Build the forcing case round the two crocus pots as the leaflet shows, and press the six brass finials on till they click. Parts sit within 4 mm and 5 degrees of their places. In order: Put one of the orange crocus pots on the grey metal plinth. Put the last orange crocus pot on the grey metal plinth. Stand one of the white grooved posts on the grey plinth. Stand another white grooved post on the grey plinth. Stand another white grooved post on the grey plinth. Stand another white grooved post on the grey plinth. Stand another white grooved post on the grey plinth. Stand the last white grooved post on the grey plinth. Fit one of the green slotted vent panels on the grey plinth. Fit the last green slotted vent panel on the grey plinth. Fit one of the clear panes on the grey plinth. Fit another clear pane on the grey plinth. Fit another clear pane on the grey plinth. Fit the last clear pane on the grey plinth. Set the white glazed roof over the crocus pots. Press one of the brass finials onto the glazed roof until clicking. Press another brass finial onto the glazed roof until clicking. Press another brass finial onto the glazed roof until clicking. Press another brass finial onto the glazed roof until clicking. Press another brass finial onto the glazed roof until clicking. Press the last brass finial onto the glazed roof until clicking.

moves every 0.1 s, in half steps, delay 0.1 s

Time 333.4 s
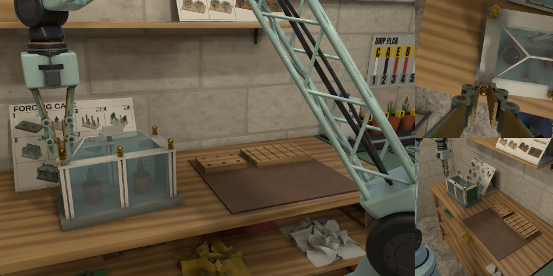C518 R406579465500600500589500545015e508455422

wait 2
R500502500
R501506502
R501510502
R500510500
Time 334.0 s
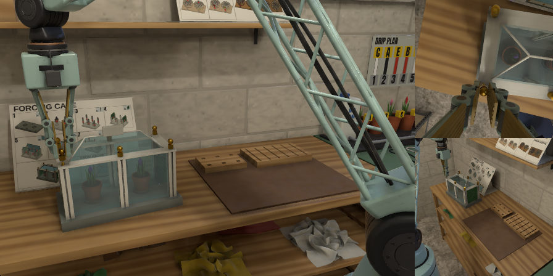C518 R406580465500600500589500545015e508455422

R499510498
R500510500
R500510500
R500510500
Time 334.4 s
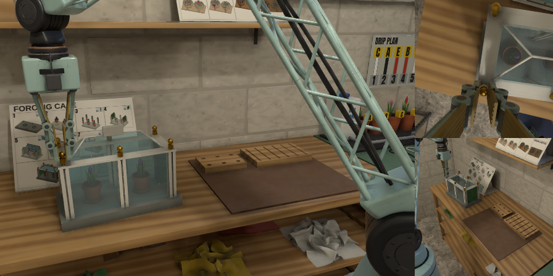C518 R406582465500600500589500545015e508455423

R500510500
R500512500
R500510500
hold
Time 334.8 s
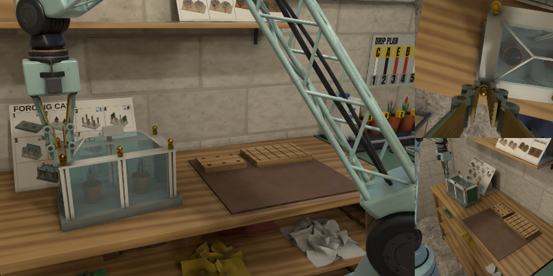C518 R406583465500600500589500545015e507456423

hold
R500500500500500500500
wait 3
R500500500500500500517
hold
hold
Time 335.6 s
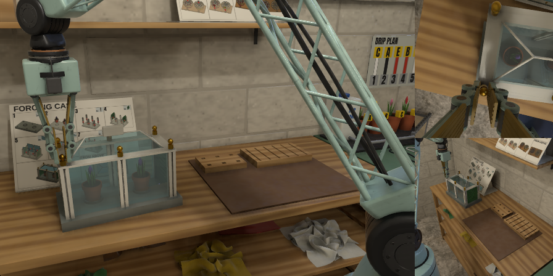C518 R406583465500600500589500545018e507456423

hold
hold
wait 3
R500492500
R501480498
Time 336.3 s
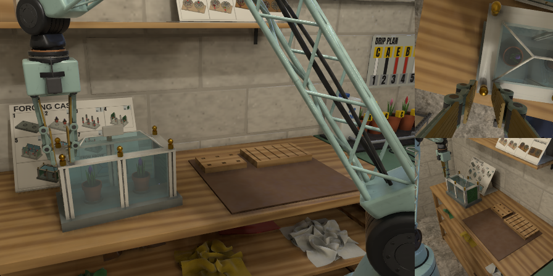C518 R406583465500600500589500545032e507455423

R504452491
R507430480
R516416459
R522418441
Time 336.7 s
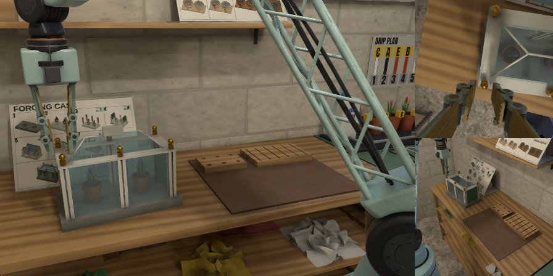C518 R407572462499600500590500545032e513451419

R528432424
R533448413
R532466411
R530478418
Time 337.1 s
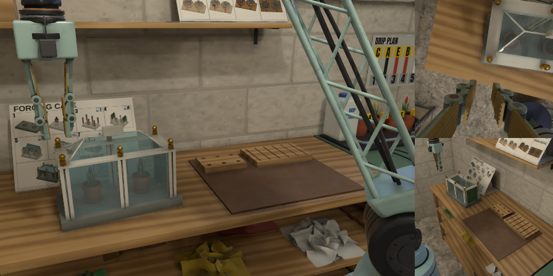C518 R413559446499600501590500545032e524444409

R521490439
R515496461
R506500484
R503500495
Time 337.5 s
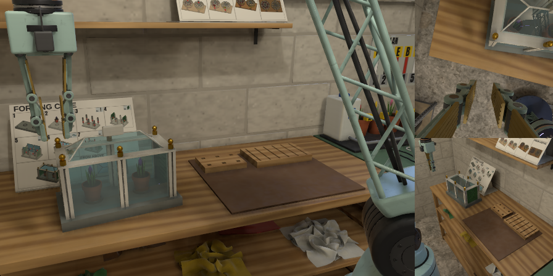C518 R417557435499600502590500545032e528442405

hold
hold
hold
hold
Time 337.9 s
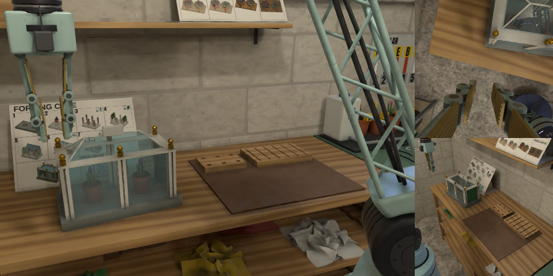C518 R417557435500600500589500545032e527442405

hold
hold
hold
hold
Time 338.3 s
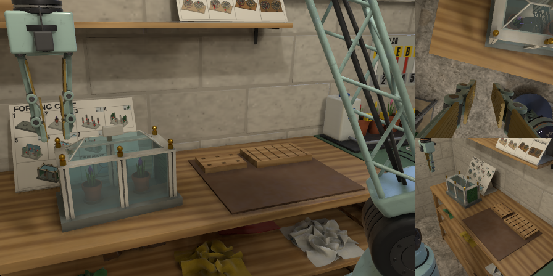C518 R417557435500600500589500545032e527442405

hold
hold
hold
hold
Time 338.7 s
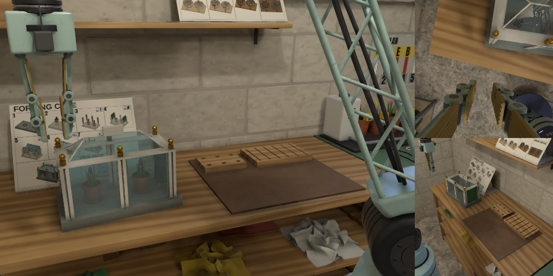C518 R417557435500600500589500545032e527442405

done
